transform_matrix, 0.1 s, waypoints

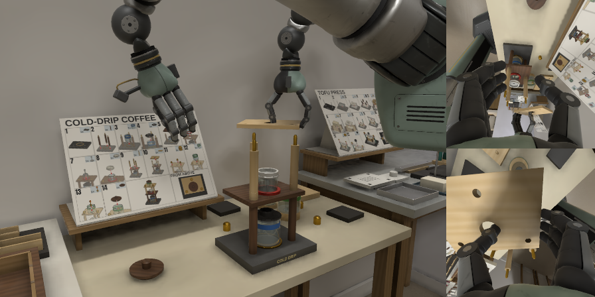R 419 -107 346, 0 0 -100, -94 -35 0, 67, tips 0 -45 145, 23 40 147, 0 40 147, -23 40 146. L 520 265 361, -14 -35 -93, 93 -37 0, 50, tips 0 35 145, 23 -33 146, 0 -33 147, -23 -33 147. Base. Camera -13 815 466, 58 -79 -20, -81 -59 -1
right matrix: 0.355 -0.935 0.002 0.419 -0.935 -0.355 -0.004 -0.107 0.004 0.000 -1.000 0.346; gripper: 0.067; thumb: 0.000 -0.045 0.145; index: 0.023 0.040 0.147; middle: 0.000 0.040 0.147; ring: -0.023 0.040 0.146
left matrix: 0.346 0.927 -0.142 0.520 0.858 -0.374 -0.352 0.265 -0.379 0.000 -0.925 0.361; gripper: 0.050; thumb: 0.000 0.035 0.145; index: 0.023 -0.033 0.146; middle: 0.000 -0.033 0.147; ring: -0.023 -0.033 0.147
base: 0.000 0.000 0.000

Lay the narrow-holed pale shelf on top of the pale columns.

right matrix: 0.627 -0.779 0.007 0.408 -0.779 -0.627 -0.001 -0.071 0.005 -0.004 -1.000 0.374; gripper: 0.052; thumb: 0.000 -0.021 0.141; index: 0.023 0.028 0.145; middle: 0.000 0.026 0.145; ring: -0.023 0.026 0.145
left matrix: 0.346 0.927 -0.142 0.520 0.858 -0.374 -0.351 0.265 -0.379 0.000 -0.925 0.361; thumb: 0.000 0.034 0.145
base: 0.000 -0.001 0.000
